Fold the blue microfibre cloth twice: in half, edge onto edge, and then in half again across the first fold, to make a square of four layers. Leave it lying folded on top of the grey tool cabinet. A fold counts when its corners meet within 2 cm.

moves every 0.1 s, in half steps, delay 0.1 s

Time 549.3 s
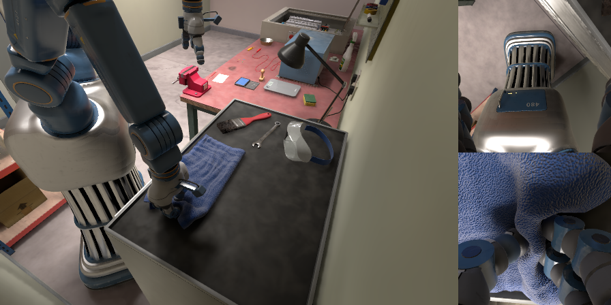C543 R469622335503600505455505411006t500484617i515513620m485512621e430506360 L471573452500600500536500407115t500572616i515429617m485429617e400501475

R501500504t500506497i500495498m500495498
Rt500509495i500494496m500493497
Rt500511494i500493496m499491496
Rt500511494i500495496
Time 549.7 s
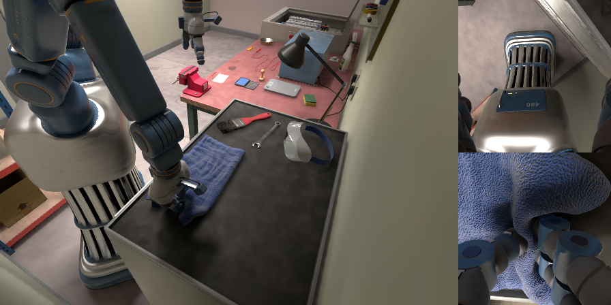C543 R469622336502600505455505411004t500483617i515508620m486510621e430505360 L471573452500600500536500407115t500572616i515429617m485429617e400501475

Ri500495497
Rt500512494
R500498503
R500488506
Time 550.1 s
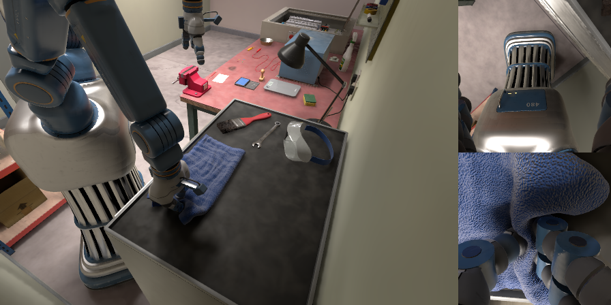C543 R469621336502600505455505411003t500483617i515508619m486509620e430505360 L471573452500600500536500407115t500572616i515429617m485429617e400501475

R503478508
R506466514i500494497
R508454520
R513446527499500501500
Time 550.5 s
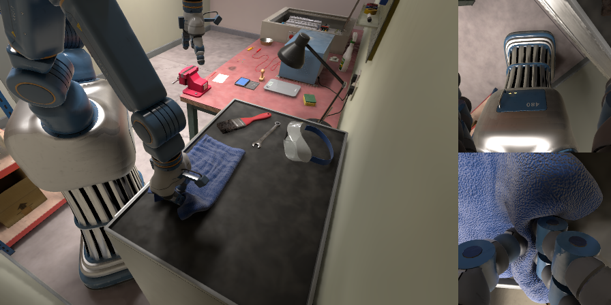C543 R470616338502600505455505411003t500483617i515508619m485509620e427503362 L471573452500600500536500407115t500572616i515429617m485429617e400501475

R517444537
R523444548497500500500
R528448557497500500500
R531458565499500501500
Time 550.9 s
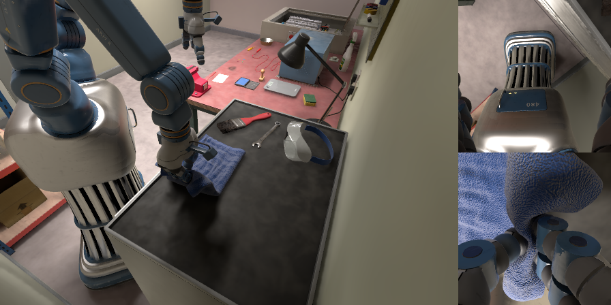C543 R475603349502600503455503411003t500483617i515508620m485509620e419497365 L471573452500600500536500407115t500572616i515429617m485429617e400501475

R534474571499500501500
R537492574499500501500
R537508574499500501500
R532528569499500501500
